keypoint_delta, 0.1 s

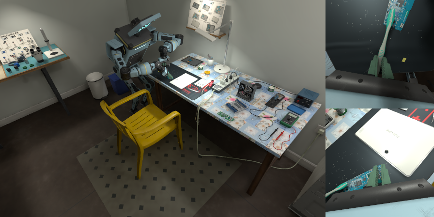R 24 1013 1605, 65 75 7, 9 1 -100, 10. L -46 1011 1801, 1 100 0, -93 1 -38, 12. Base. Camera 1035, -4 66 75, 100 6 0

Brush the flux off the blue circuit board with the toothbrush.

R501503500498500505498500496 L507502486512500505489500496 B500500500
